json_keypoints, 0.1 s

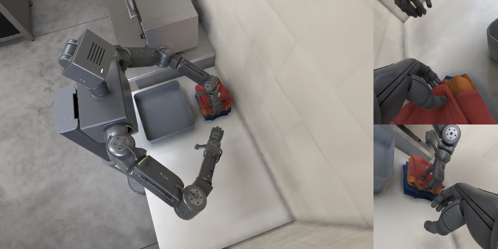R 475 -134 133, 14 22 -97, 51 82 26, 29, tips 13 19 104, 18 60 105, 3 60 105, -10 61 102, -23 62 92. L 532 44 71, -4 14 -99, -22 96 15, 25, tips 12 -20 105, 18 -58 105, 3 -57 106, -11 -57 102, -24 -60 92. Base. Camera 277 -490 1208, 6 39 -92, 96 -27 -5
{"right": {"points": [459.0, -159.8, 249.4, 463.1, -153.6, 127.2, 487.8, -113.6, 139.7], "thumb": [12.9, 18.7, 104.3], "index": [17.8, 59.7, 105.4], "middle": [3.4, 60.1, 105.3], "ring": [-10.4, 61.0, 101.9], "little": [-23.1, 62.0, 91.5]}, "left": {"points": [536.4, 27.3, 189.5, 527.2, 65.8, 74.0, 537.1, 22.6, 67.5], "thumb": [12.4, -20.0, 104.6], "index": [17.6, -58.0, 105.2], "middle": [3.5, -56.8, 105.6], "ring": [-10.6, -56.7, 102.5], "little": [-23.5, -59.7, 91.8]}, "base": [0.0, 0.0, 0.000]}

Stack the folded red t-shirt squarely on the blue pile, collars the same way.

{"right": {"points": [459.1, -159.9, 249.3, 463.2, -153.7, 127.1, 487.9, -113.7, 139.7], "thumb": [12.7, 18.0, 104.4], "middle": [3.4, 60.0, 105.3], "ring": [-10.2, 60.5, 101.9], "little": [-23.4, 61.6, 91.6]}, "left": {"points": [536.4, 27.3, 189.2, 528.3, 61.0, 73.0, 536.0, 27.2, 67.9], "thumb": [12.4, -25.1, 104.6], "index": [17.6, -52.9, 105.2], "middle": [3.5, -50.7, 105.6], "ring": [-10.6, -50.6, 102.5], "little": [-23.5, -54.5, 91.8]}, "base": [0.1, 0.0, 0.000]}
